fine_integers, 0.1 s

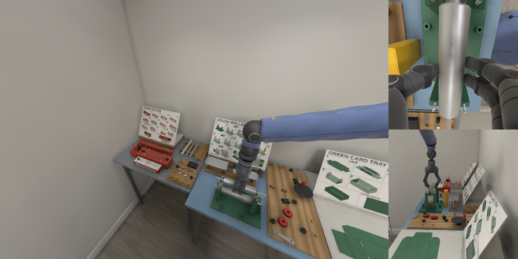R 616 -12 180, -1 -1 -100, -100 -1 1, 34, tips 0 -31 176, 15 25 178, -15 25 178. Base. Camera 139 32 828, 75 35 -56, 42 -91 0
61621,-1233,17966,22264,-21994,44,3368,0,-3129,17605,1517,2484,17775,-1517,2494,17762,0,0,0

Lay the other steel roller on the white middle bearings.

61652,-1182,17507,22282,-21981,49,1886,0,-1147,16962,1517,764,17127,-1517,774,17116,1,-4,-1
